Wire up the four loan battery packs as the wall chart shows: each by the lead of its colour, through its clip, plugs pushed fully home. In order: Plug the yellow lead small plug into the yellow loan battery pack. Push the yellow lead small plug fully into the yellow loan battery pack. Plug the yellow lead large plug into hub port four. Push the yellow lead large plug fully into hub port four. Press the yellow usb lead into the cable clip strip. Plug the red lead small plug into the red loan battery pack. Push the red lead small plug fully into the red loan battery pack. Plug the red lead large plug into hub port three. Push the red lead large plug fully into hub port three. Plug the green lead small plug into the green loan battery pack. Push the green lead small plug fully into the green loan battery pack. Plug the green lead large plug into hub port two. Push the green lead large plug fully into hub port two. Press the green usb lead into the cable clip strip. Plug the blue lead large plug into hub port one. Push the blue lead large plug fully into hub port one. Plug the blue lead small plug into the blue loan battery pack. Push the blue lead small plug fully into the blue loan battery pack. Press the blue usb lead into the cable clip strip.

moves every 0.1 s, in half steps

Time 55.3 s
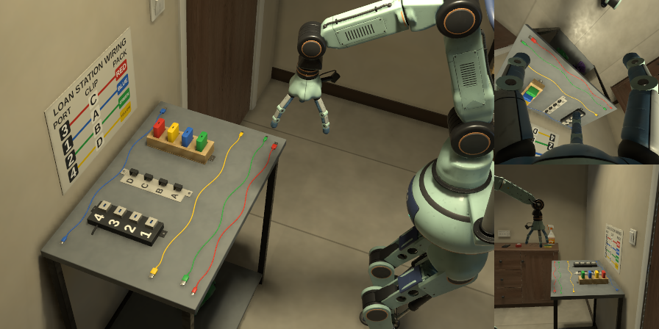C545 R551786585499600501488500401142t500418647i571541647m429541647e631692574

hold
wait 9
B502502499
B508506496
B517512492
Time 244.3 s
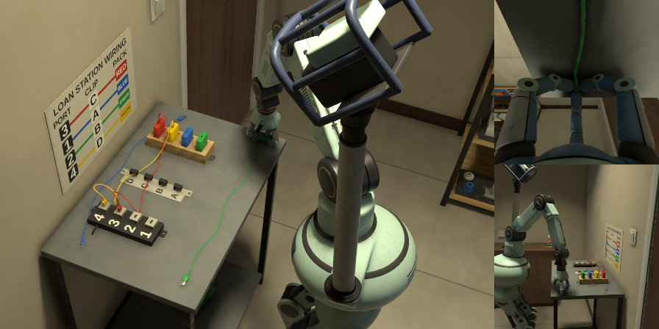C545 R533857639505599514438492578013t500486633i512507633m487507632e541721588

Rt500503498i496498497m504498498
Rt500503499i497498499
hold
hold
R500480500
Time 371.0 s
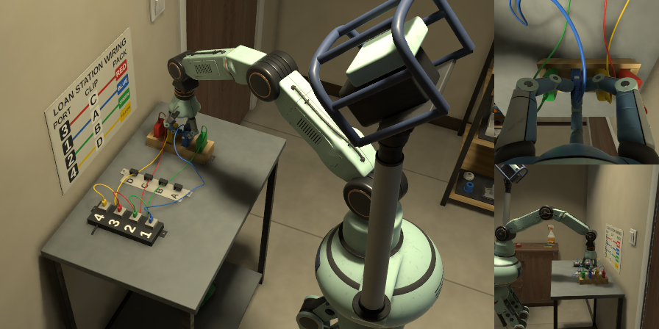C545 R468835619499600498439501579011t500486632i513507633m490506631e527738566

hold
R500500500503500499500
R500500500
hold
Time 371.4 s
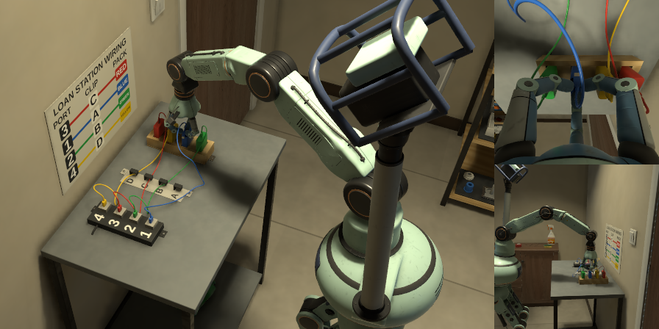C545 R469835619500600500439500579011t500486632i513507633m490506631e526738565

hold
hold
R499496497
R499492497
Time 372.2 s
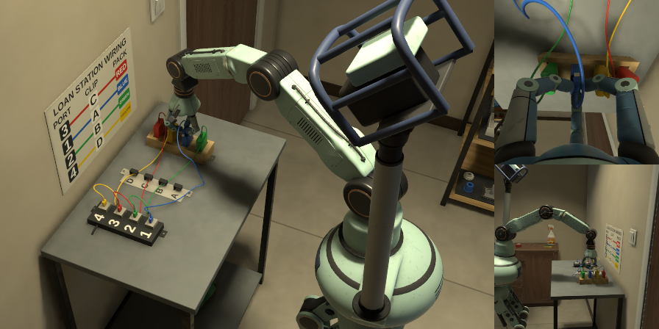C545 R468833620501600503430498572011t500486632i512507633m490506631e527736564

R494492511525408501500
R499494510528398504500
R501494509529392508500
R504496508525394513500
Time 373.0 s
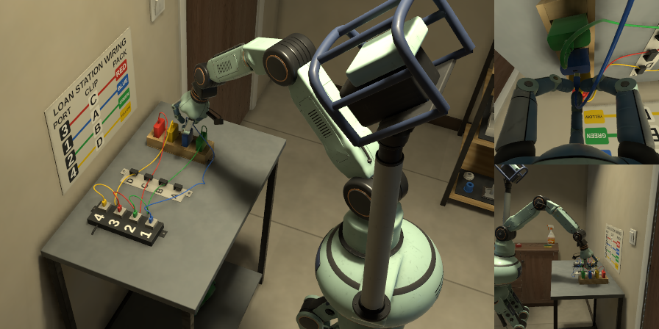C545 R468831623466592518419480445011t500487632i512508633m490506631e536722561

R504498499505446515500
R503498499503466510500
R500500500502484505500
R498500499
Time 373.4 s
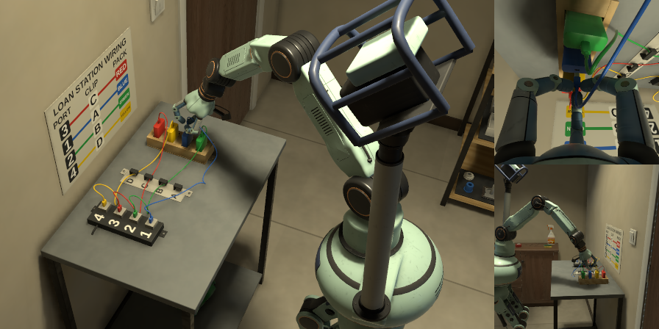C545 R468830623456589510438478425011t500486632i512508633m490506631e539722564

hold
hold
R500502500501504504500
R500504500502508507500
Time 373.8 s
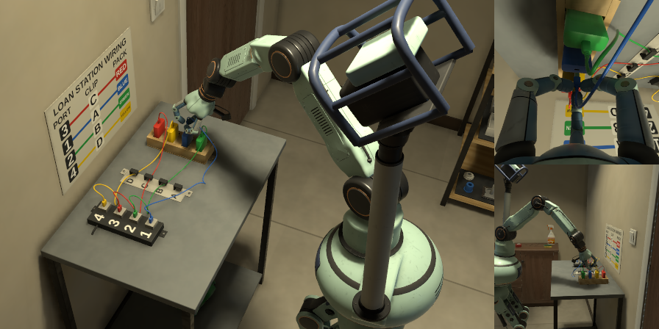C545 R468831623454588511438477425011t500486632i512508633m490506631e539722564

R500504500502510507500
R498502499502510507500
R500504500504510508500
R500504500504510508500
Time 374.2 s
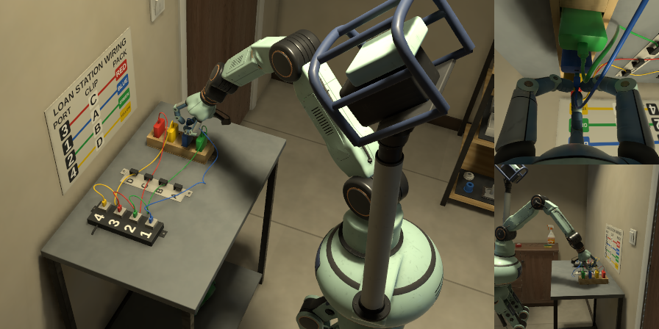C545 R468831623451586516434475430011t500486632i512508633m490506631e539721563

hold
R500502500
hold
hold
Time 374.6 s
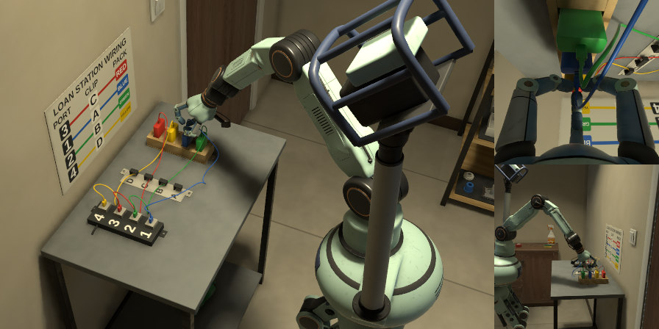C545 R468832623450585518432474431011t500486632i512508633m490506631e539720563

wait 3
R502500501
R503502499
hold
hold
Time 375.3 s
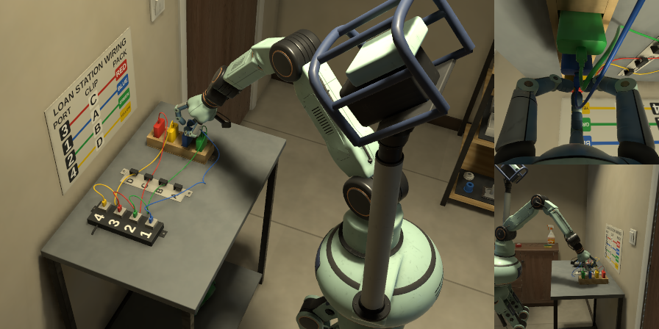C545 R468832623450585518432474431011t500487632i512508633m490506631e539720563

hold
hold
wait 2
R500502500
hold
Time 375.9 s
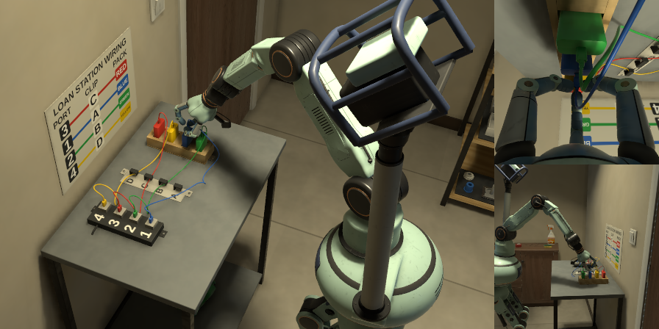C545 R468832623450585518432474431011t500487632i512508633m490506631e539720563

R500504500
hold
R500504500
R499506502
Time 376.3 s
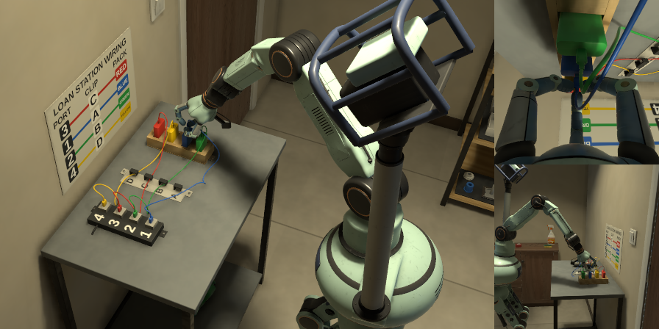C545 R468833623450585518432474431011t500487632i512508632m490506631e539721563

R499506502
hold
hold
R500502500
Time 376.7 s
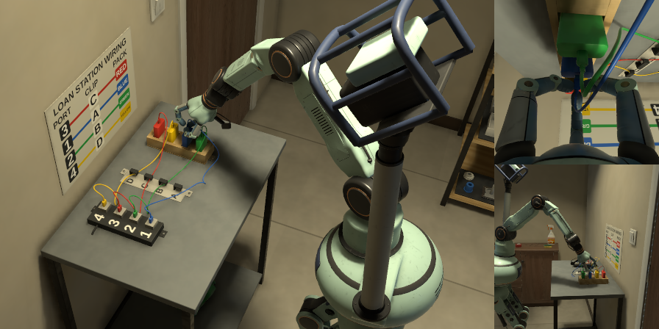C545 R468833623450585518432474431011t500487632i512508632m490506631e539721563

hold
hold
hold
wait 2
R499500502
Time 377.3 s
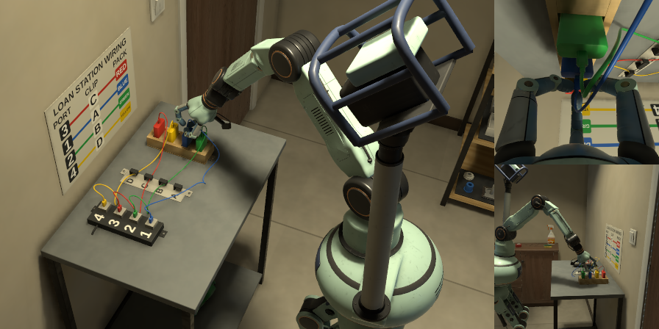C545 R469833623450585518432474431011t500487632i512508632m490506631e539721563

hold
hold
hold
R500502500
hold
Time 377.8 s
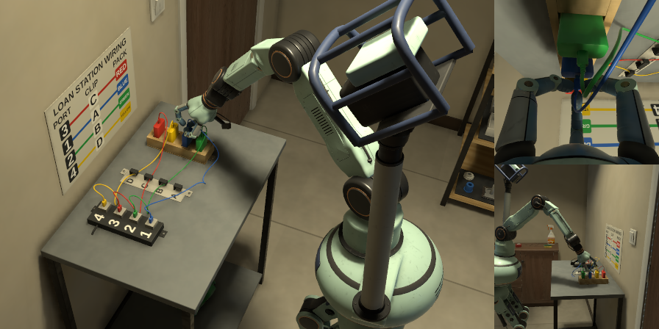C545 R469833623450585518432474431011t500487632i511508632m490506631e539721563

hold
hold
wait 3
R499500502
R499498502
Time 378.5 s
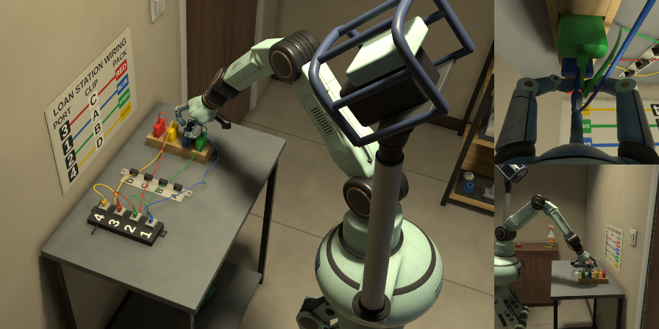C545 R469833623450585518432474431011t500487632i511508632m490506631e539721563

hold
hold
hold
hold
hold
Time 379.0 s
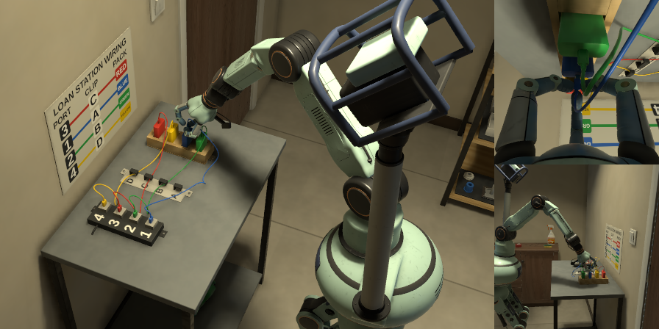C545 R468833623450585518432474431011t500487632i512508632m490506631e539721563

hold
R500502500
hold
R500504500
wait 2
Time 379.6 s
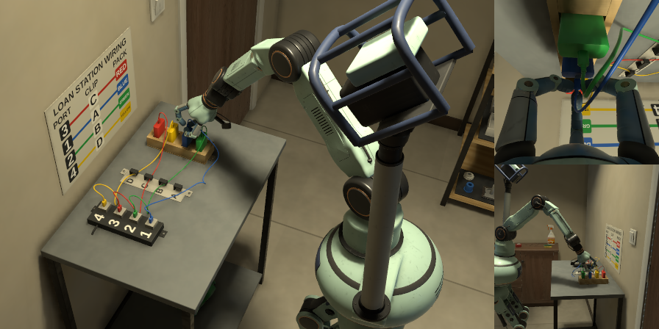C545 R469833623450585518432474431011t500487632i511508632m490506631e539721563

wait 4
Rt500501500i498495498
hold
hold
hold
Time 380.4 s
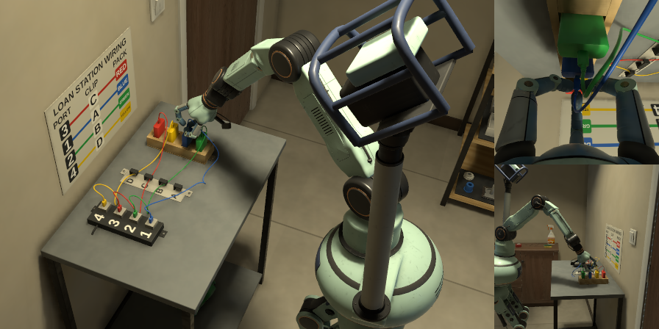C545 R469833623450585518432474431011t500486632i511508632m490506631e539721563

R498500499
hold
hold
hold
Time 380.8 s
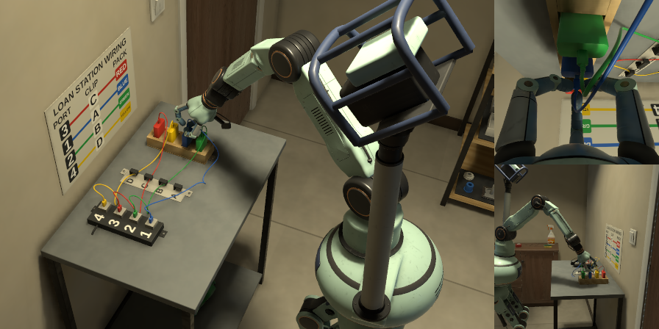C545 R468833623450585518432474431011t500486632i512508632m490506631e539721563

R500502500
R500504500
hold
R500504500
hold
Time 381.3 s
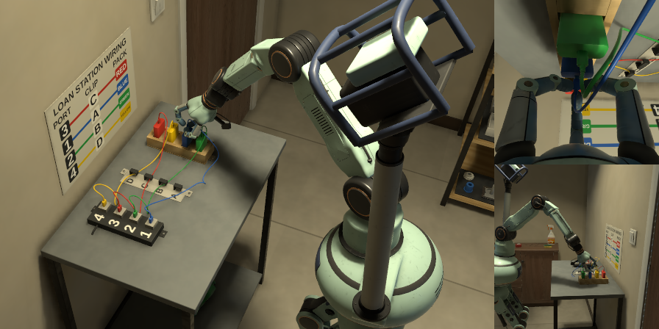C545 R468833623450585518432474431011t500486632i511508632m490506631e539721563

hold
Ri499496499
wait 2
Rt500504498i497494497m503498499
Rt500506496i494493495m506496496
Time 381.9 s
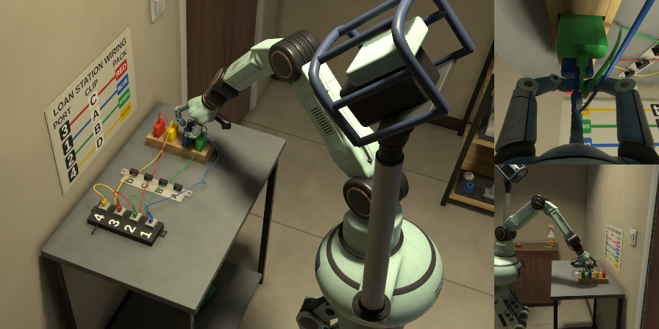C545 R468834623450585518432474431010t500486632i511508632m491505630e539721563

Rt500507496i493492494
R500504500m504497497
Rt500507496i492493494m503498498
hold
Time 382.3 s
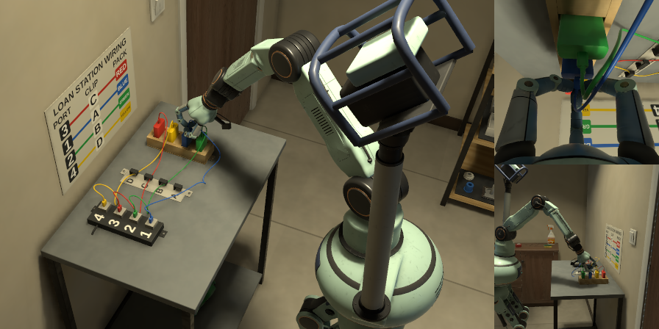C545 R469834623450585518432474431007t500487632i511508632m494503628e539721563

R498504499
hold
R498504499
hold
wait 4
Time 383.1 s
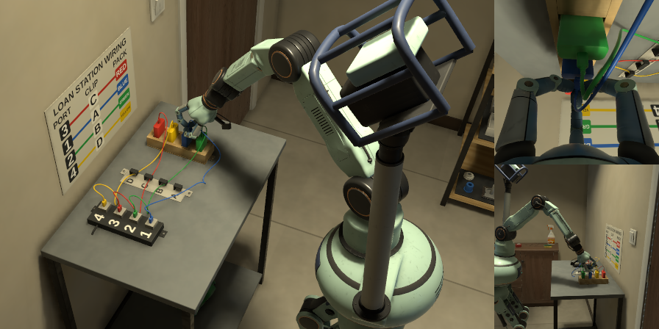C545 R469834623450585518432474431006t500487632i510509632m494503628e539721563

R496506499498500495500
R496506499498500489500
R494506498497500484500
R494506500498500482500
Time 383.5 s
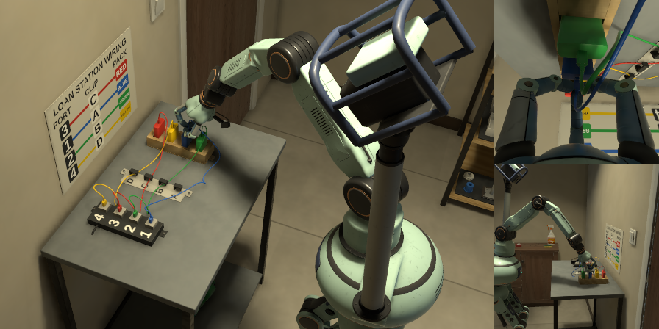C545 R468834623456588516431478431006t500487632i510509631m495503628e538722563

R494506500498500482500
R496506501497500484500
R497506501498500489500
hold
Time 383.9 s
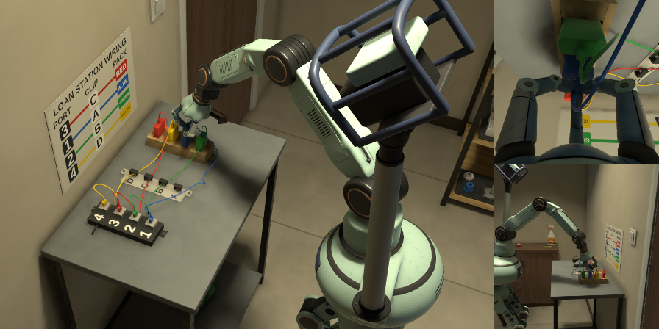C545 R468834623465593515429484431006t500487632i510509631m494503628e536724563

hold
hold
hold
R498506499501496496500t500510494i490490492m505497496
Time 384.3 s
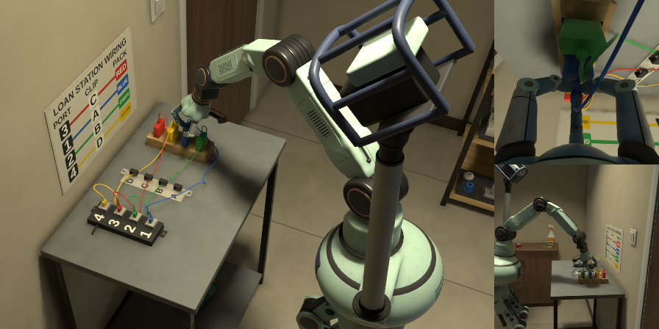C545 R468834623466593515429485431006t500487632i510509631m494503628e535724563

R498508499503492492500i489490491m506497496
R498508499501492492500
R498508499501492492500t500510494
R496510499502492494500
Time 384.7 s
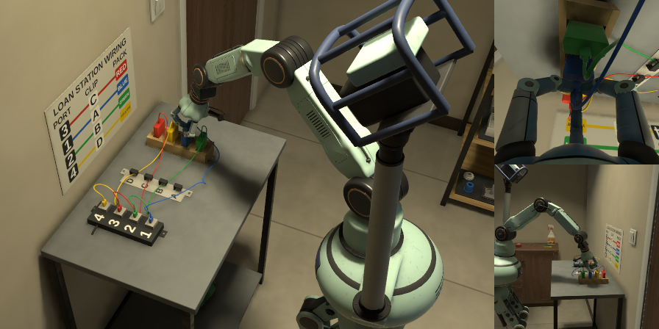C545 R468834623471595514433490426005t500488632i509510631m496502627e534725563

R496512499
R498512499501498498500
hold
hold
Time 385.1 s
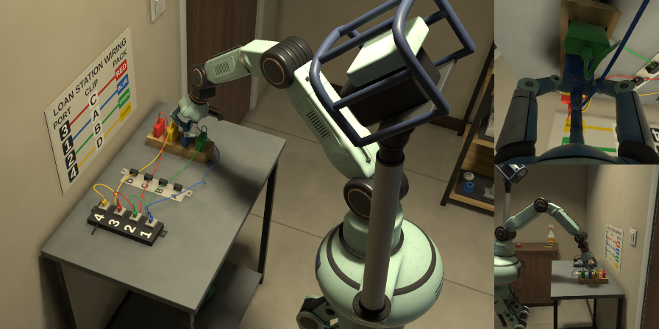C545 R468835623471595514434491425004t500488632i508510631m496502627e534726563

hold
hold
R496510499498498495500
R494512500497494490500
R494512500497492486500
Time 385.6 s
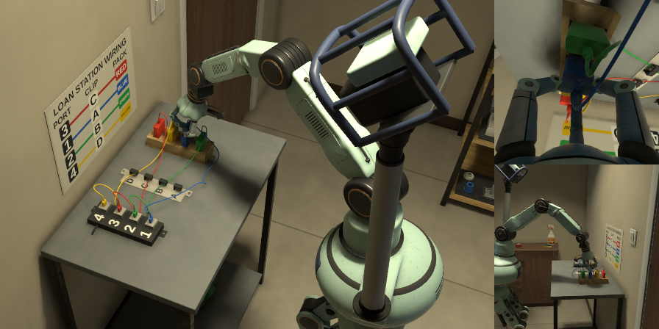C545 R468835623475596512436493423004t500488632i508510631m496502627e533727563

R496510501497494486500
R496510499497494490500
R496510499498496493500
R498510499499498496500
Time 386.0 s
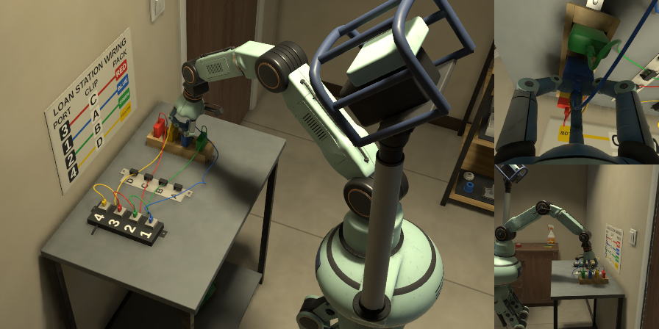C545 R468835623482598510439497421004t500488632i508510631m496502627e531730564

hold
hold
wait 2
R498512499
R498514499
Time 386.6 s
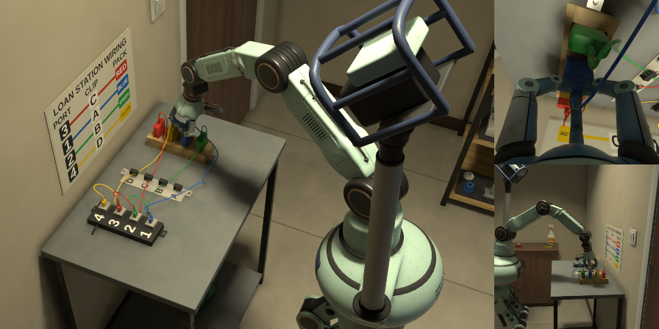C545 R468835623482598510439497421004t500488632i508510631m495502627e531730564

R498516499
R498516499
hold
hold
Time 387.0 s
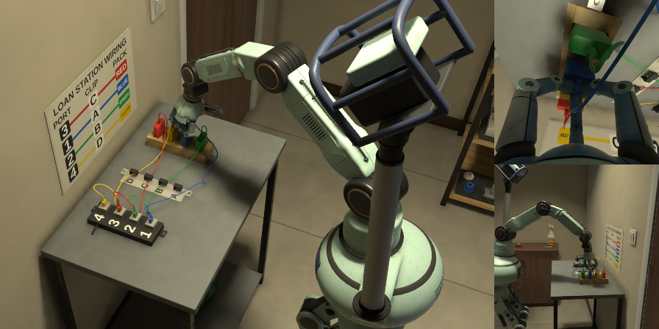C545 R468836623482598510439497421002t500488631i505509628m496502627e531731564

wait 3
R499506497
R499504497
R498504499
R498502499i492492495
Rt500506496i496494497m502500499
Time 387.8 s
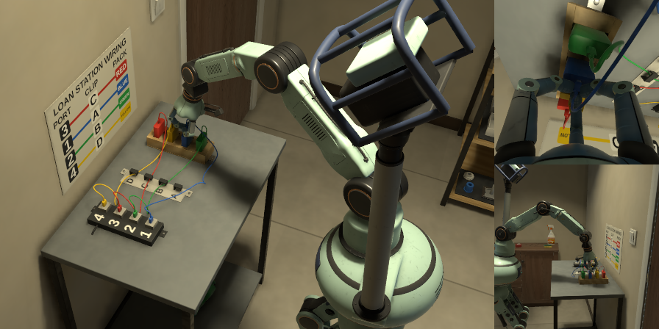C545 R468836623482598510439497421002t500488632i505509629m496502627e531731564

Rt500500499i503499501m495504503
Rt500496501i508501504m490506505
Rt500495501i509501503m490507505
Rt500495501i509501503m491506504
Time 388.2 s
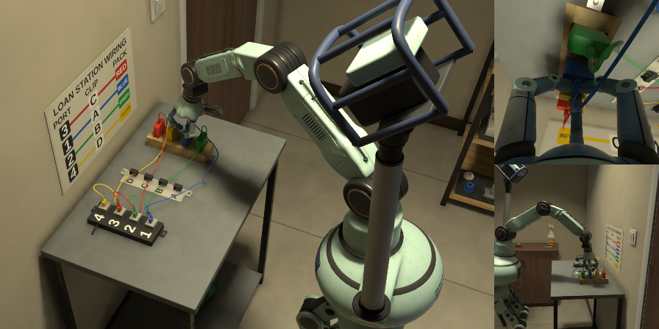C545 R467836623482598510439497421015t500484632i512510632m487507632e531731564

Rt500497501i507499502m493504503
Rt500499500i502499501m495503502
R500498500t500501500
R502492501496504494500
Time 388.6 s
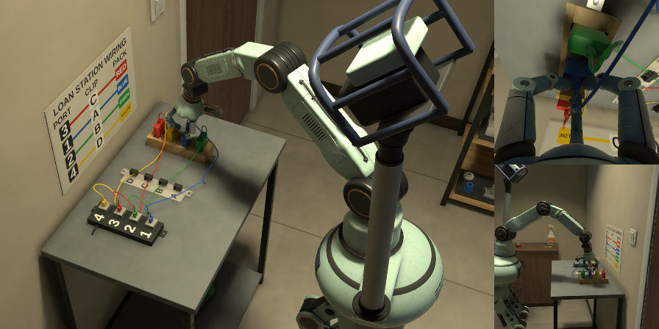C545 R468836623483598509438497421021t500483633i516509633m483510634e531731564

R502488501492508487500m499501500
R502486501491510484500m501500500
R503486499491510484500
R503486499491508484500m501499500
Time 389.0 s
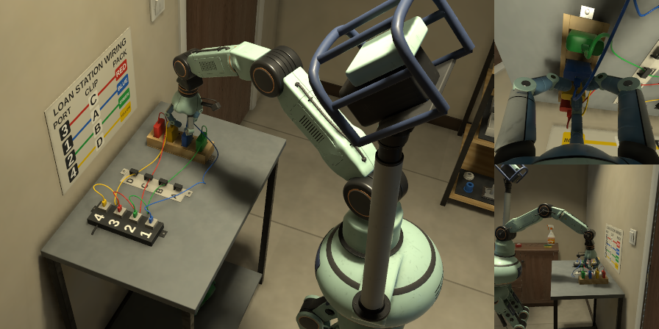C545 R468833623493600504433498426021t500483633i515509633m483510633e529735565

R504488499491508484500m502498499
hold
R500498500
hold
hold
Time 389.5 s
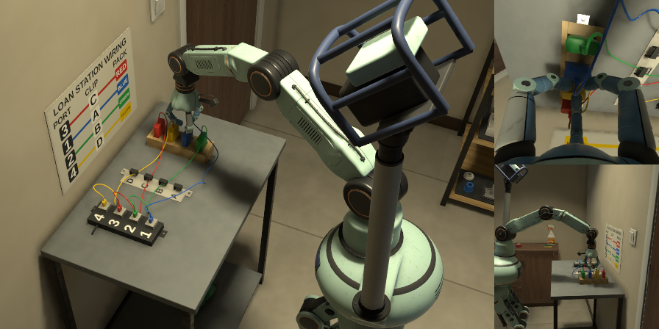C545 R469831622500600501431500428019t500483633i515509633m485509633e527738566

hold
R503500499t500505500i495497500m504498500
R504500499
Ri495497499m504498500
Rt500504500i496498499m505497500
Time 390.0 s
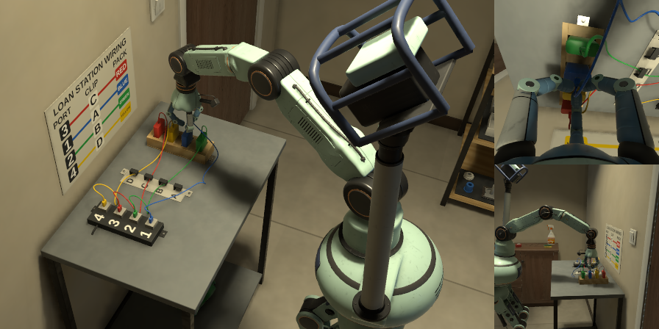C545 R469831622500600501431500428011t500487633i512507633m488507633e528738566

R500502500t500502499i496498498m503498498
Rt500504500i496498500m504498500
R501502498t500504500i496498500m504498500
R501502498t500504501i499499501
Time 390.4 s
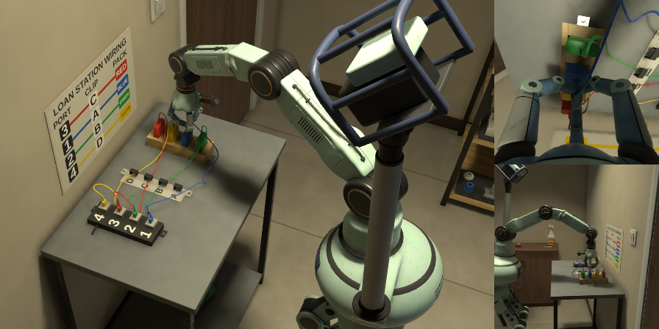C545 R470831622500600501431500428002t500491633i507505633m492505633e528738566

R501504498t500501500i499499500m501500500
R500508500t500504497i494496496m505497496
R500510500
R500510500
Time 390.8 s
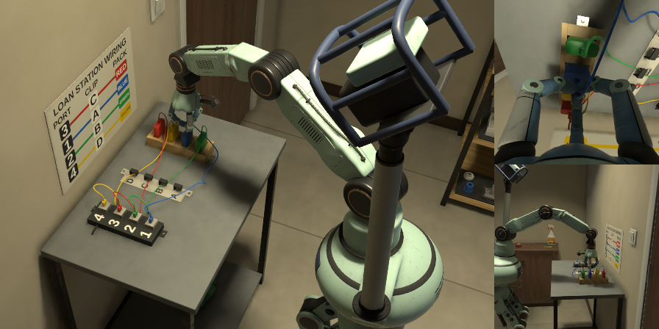C545 R470832622500600501431500428000t500492632i507504633m493505632e528738566

R500512500
R500516500
R500518500
R500518500
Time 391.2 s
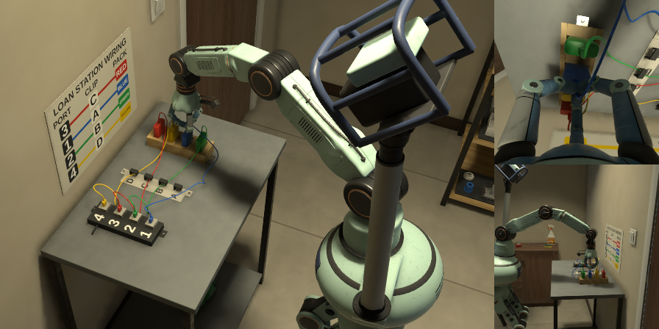C545 R469832622499600501431500428000t500492631i507504632m493505632e527738566

R500520500t500504498i493496496m506496497
R500522500t500505498m507495496
Ri492495495m508495496
hold
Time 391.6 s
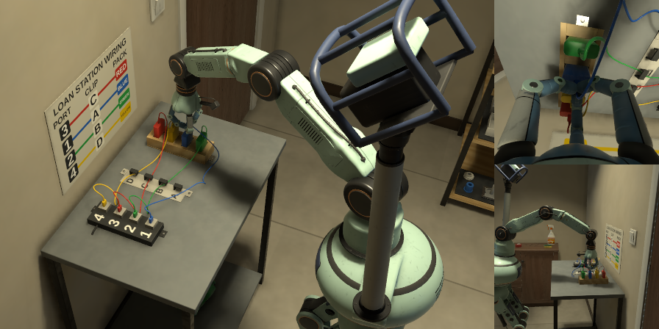C545 R469833622499600501431500428000t500493631i507504632m493505631e527738566

Rt500506497i490494493m509494494
hold
Rt500507496i489493492m510493493
R502514501
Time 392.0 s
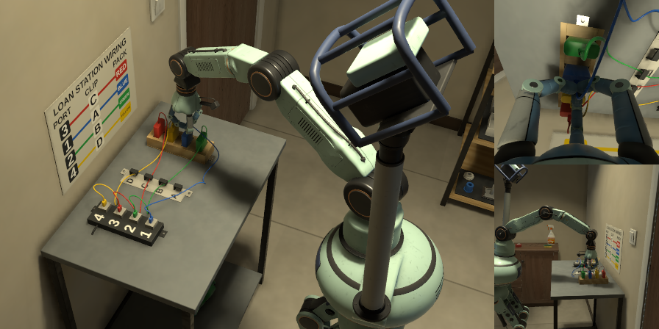C545 R469833622499600501431500428000t500493631i507504632m493505631e527738566

R503516499t500508496i488493491m512493492
Rt500509495i487492490m512492491
hold
Rt500510494i486492489m513491490
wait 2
R500510500
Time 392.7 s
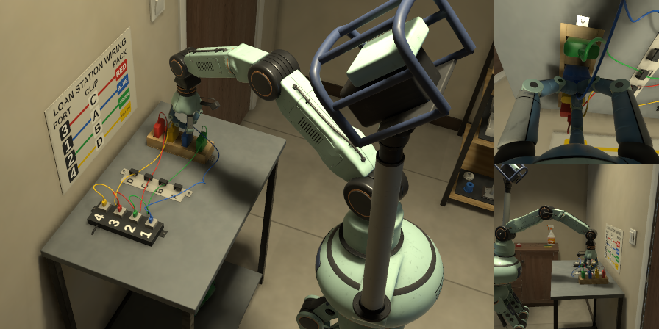C545 R470833622499600501431500428000t500493631i507504632m493505631e527738566

R500504500
Rt500506496i490494492m509494493
Rt500498499i499499497m501499498
Rt500493501i505503500m495502501
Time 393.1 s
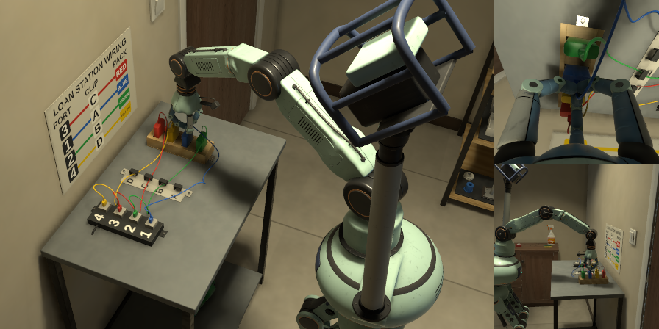C545 R470833622500600501431500428000t500492631i507504632m493505631e527738566

Rt500492502i506504501m494503502
Rt500493502i507504501m493504502
Rt500497501i505503502m496502501
Rm499501500
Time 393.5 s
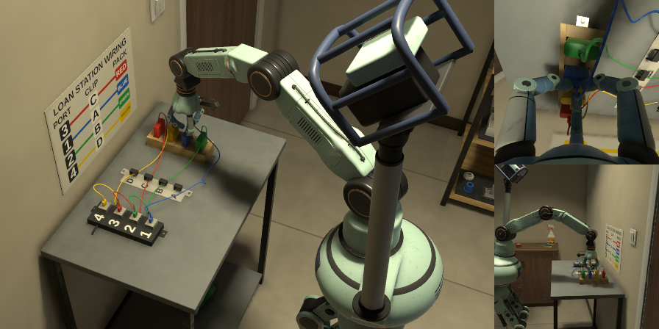C545 R470834622500600500431500428016t500484633i514508632m486508633e527738566

R500498500t500501500i500500501
R499490502m501500500
R496480501
R486474503
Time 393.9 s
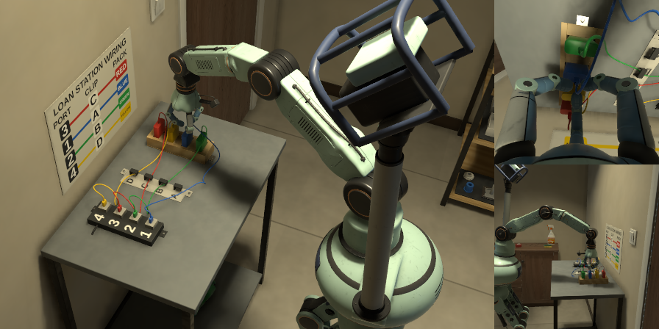C545 R469831622500600501431500428015t500485633i514508633m487508633e527738566

R477470505
R477464505
R480452501
R484444490
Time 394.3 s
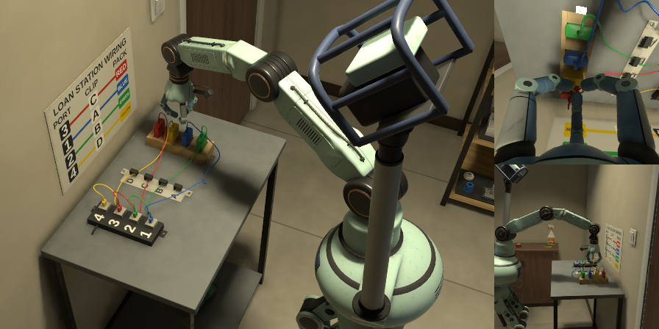C545 R464822623500600501431500428015t500485633i513508633m487508633e526739566

R488444479498502499500
R495458477498504499500
R499478478500508500500t500494500i505503500m495503500
R505486463500524500500t500489500i509505500m490505500
